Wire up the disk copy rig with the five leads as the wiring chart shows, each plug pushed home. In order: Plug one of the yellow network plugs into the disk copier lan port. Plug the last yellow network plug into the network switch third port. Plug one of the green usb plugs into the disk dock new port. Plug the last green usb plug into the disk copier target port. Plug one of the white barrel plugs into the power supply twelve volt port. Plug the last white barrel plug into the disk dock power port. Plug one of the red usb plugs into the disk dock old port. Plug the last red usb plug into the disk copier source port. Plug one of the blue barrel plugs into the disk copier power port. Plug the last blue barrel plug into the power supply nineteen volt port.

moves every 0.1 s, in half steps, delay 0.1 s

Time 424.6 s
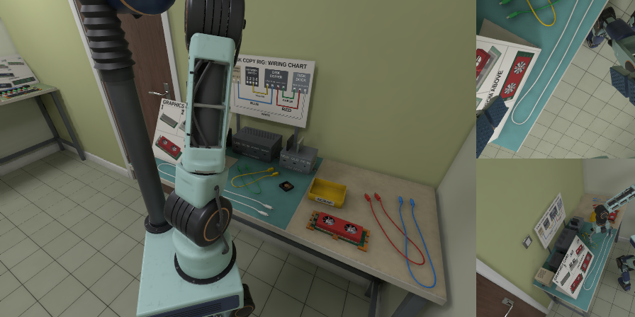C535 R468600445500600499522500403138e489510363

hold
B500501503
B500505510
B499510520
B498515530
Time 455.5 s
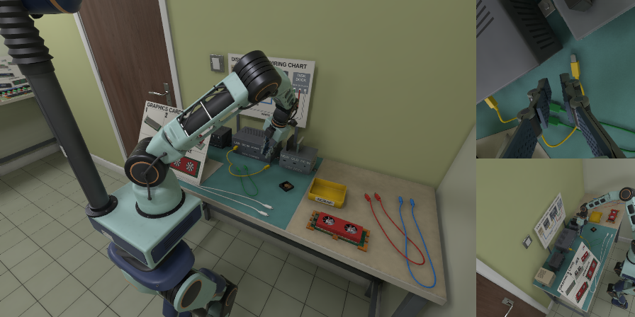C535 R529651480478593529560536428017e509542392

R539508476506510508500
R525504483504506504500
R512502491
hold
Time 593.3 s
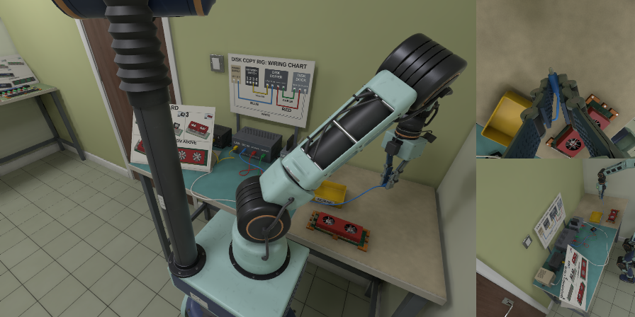C535 R622634408501600500538500407010e570530348

R451416484500486502500
R461432486498488502500
R472454491498492502500
R484470495500496502500
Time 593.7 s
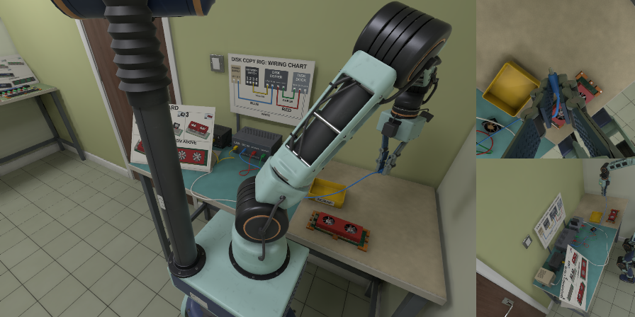C535 R612617404501600500547499412010e556519343

R492486498
hold
hold
hold
B500502500
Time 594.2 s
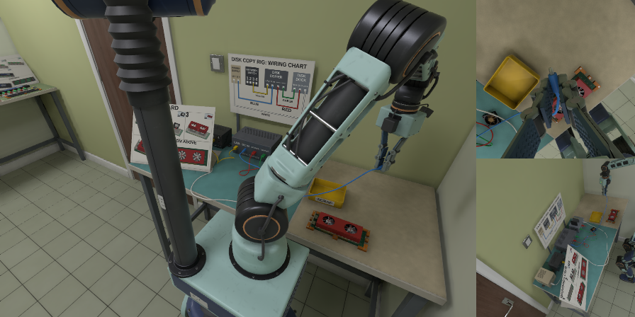C535 R610614404500600500548500412010e553517342

B500505500
B500509500
B500513500
B500517500
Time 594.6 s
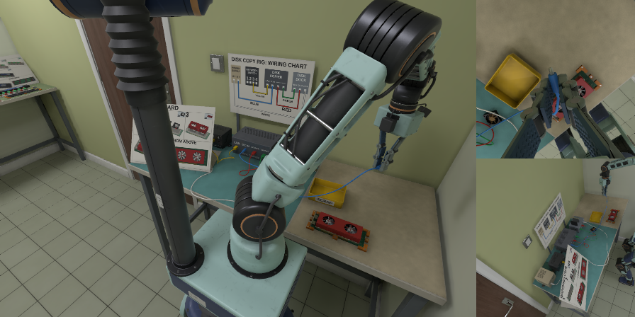C535 R609614405500600500548500412010e552517344

B500520499
B500523499
B501525500
B501528500
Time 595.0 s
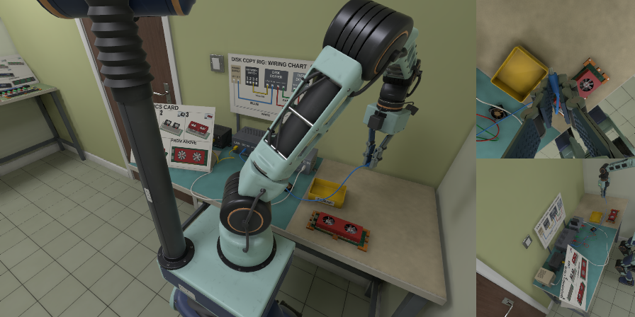C535 R602614409500600500547500412010e544517348

B500531499
B500534499
B500536499
B501536500
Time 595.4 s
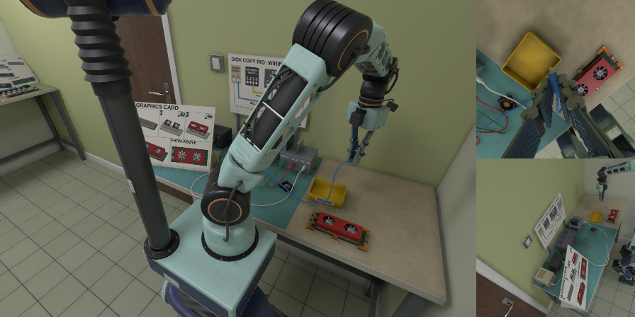C535 R591614416500600500547500412010e533517355

B500538500
B500539499
B500539499
B501538499
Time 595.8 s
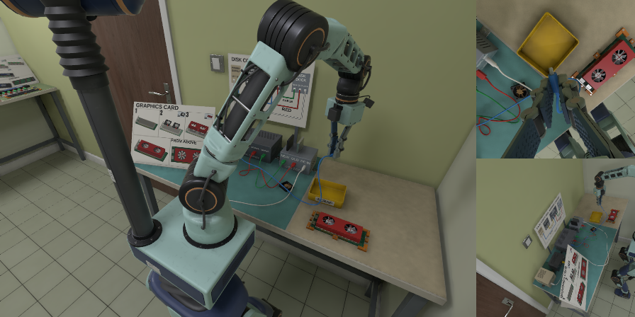C535 R577614425500600500547500412010e520517364

B501537499
B501537499
B500537500
B500535500
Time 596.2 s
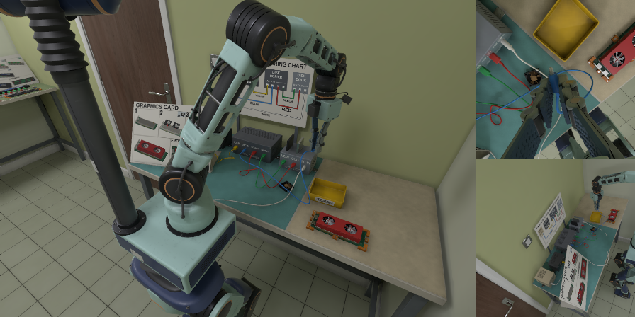C535 R563615433500600500547500412010e506517373

B500532499
B500530499
B500528500
B500526500
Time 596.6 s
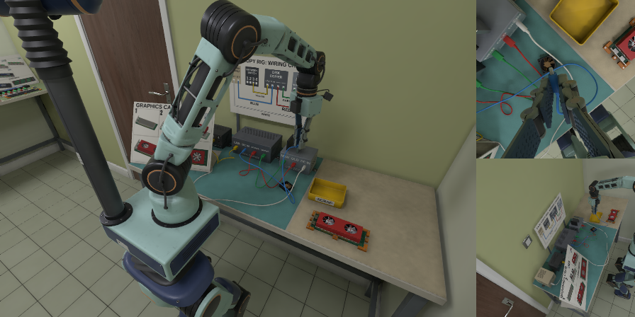C535 R551614441500600500547500412010e494517380

B501522499
B501518499
B500514500
B500511500
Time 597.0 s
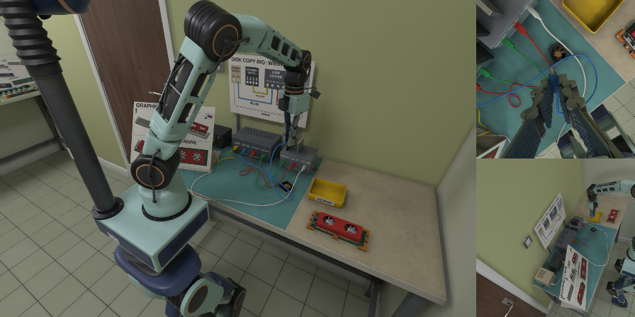C535 R543614446500600500547500412010e486517386

B500507500
B500504500
hold
hold
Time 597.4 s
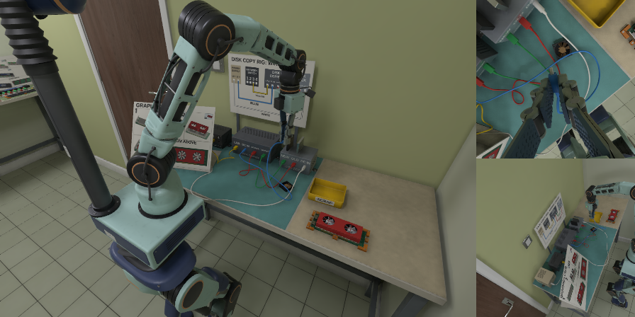C535 R540614448500600500547500412010e483517387

hold
hold
hold
R494500508500498500500
R485502519498494502500
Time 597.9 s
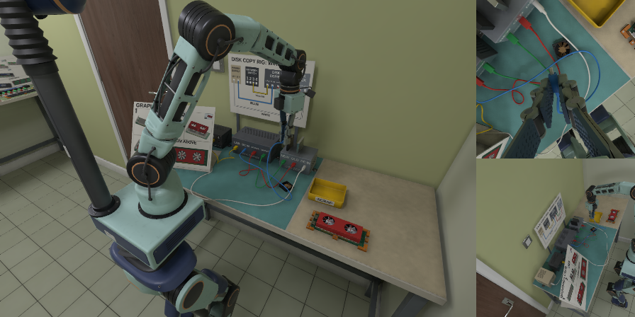C535 R540614448500600500547500412010e483517387

R474504535498488502500
R466506548498482502500
R453508562498478504500
R444508573496476504500
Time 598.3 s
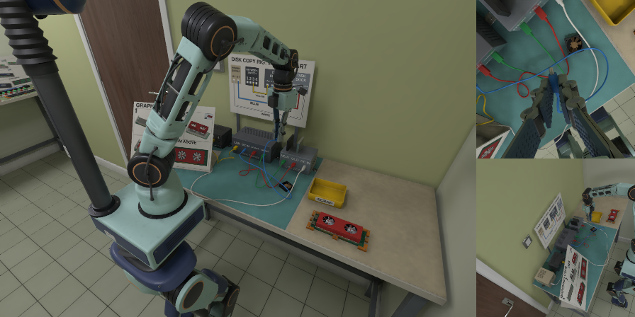C535 R534615456499600498556499417010e484518391

R438510581496472504500
R434510587496470506500e526524547
R434510587496470506500e528530553
R436510585498472506500
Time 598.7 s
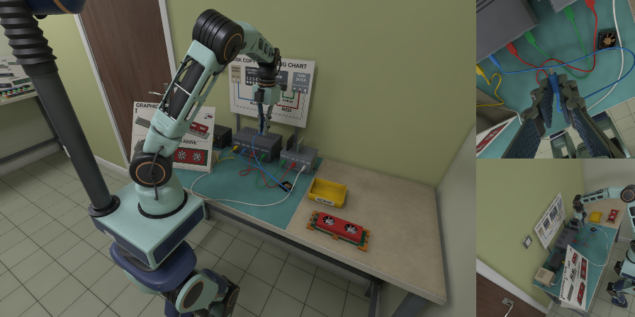C535 R520617474496600494572499431010e488522400

R434512585498474504500
R430514585498478504500
R428518581498484502500
R428518579500488502500e497532564
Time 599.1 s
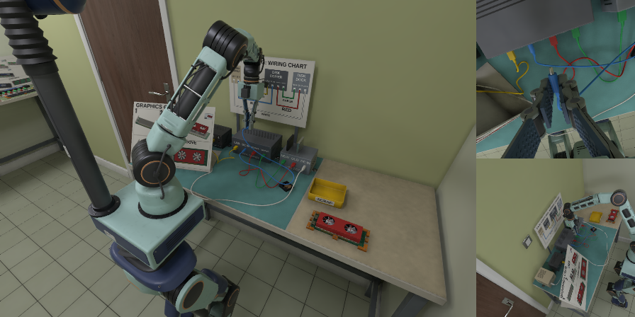C535 R506620492494599490583500445010e490528414

R426520577e495532564
R426524575e487530563
R422524572e479530563
R421522568e473528561
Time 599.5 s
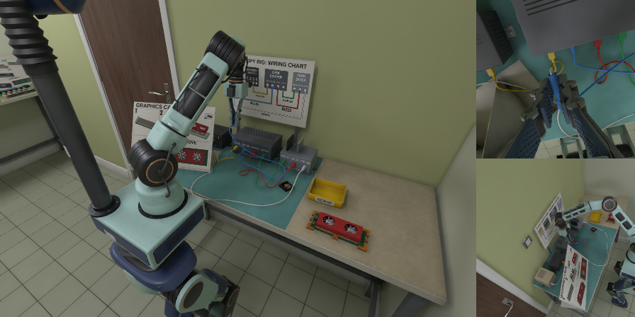C535 R490625509494599489586500448010e489535429

R419518564e469528559
R413516562e465528558
R409514560e459528556
R405510556e455526554
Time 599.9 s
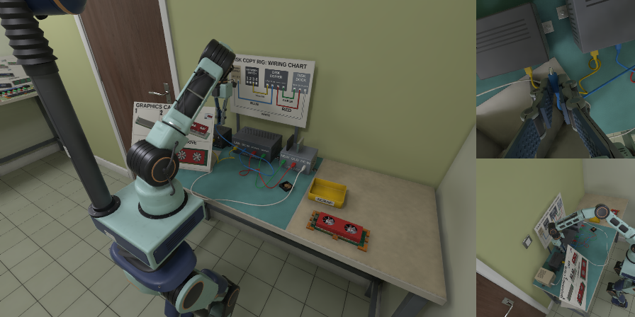C535 R472629523494599489586500448010e482542443

R403510551
R404510549
R404508549
R404506548
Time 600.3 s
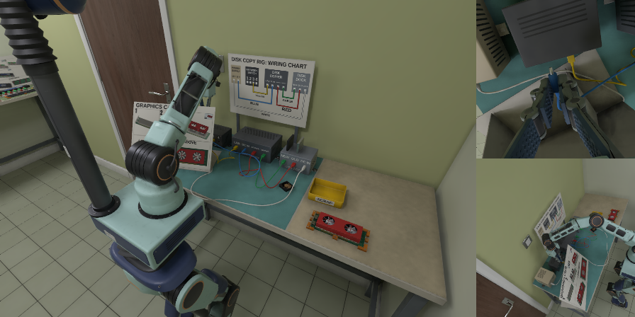C535 R451631534494599489586500448010e471548454

R406508542
R408512536
R421520528
R437528519
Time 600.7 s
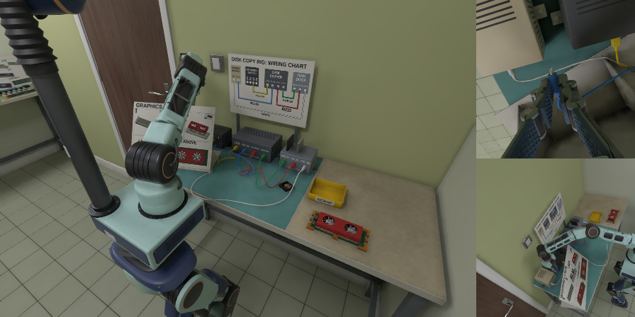C535 R431633543494599489586500448010e457556464

R455540514e479532517
R472552509
R486560505
R494562502
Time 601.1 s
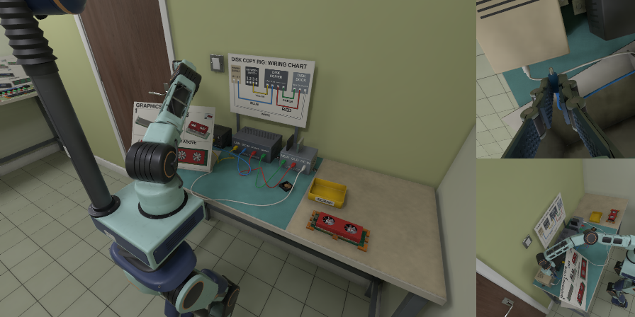C535 R422643545494599490586500448010e450563468

R500556500
R502544500
R500532500
R500522500
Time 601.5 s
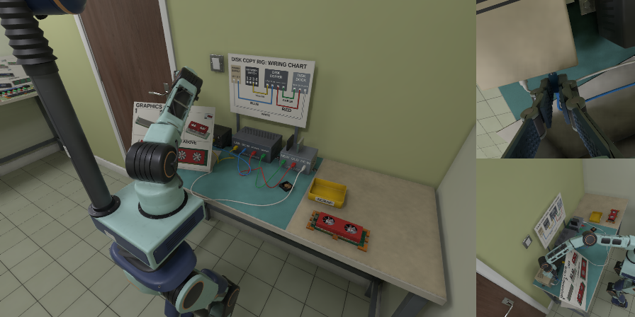C535 R422654545494599490586500448010e451567470

R500512498502500498500
R500504498506500496500
R498504500510500494500
R498506500512500493500
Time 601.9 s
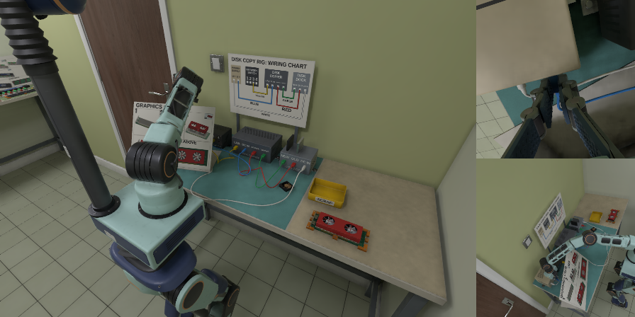C535 R422656545496600493586500448010e452567469

R498506498512498495500
R498502498508498496500
R502500500504500498500
hold
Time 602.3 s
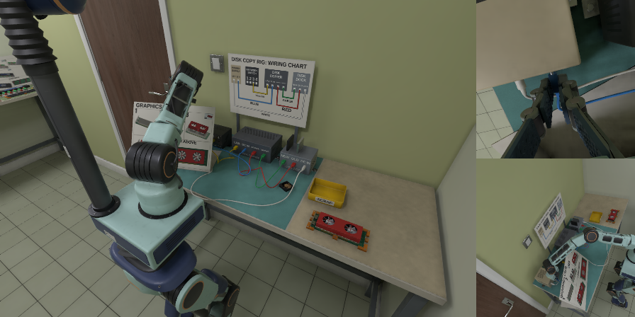C535 R421657545500600500586500449010e453561467

hold
hold
R502500500
R506502500
R508502504
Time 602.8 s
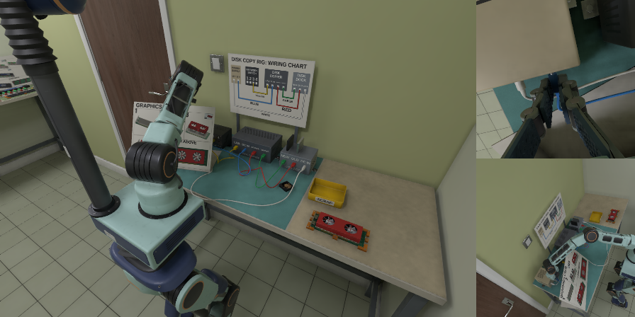C535 R422657545500600500586500449010e453561467

R508500508
R508500510
R509500512
R511500517
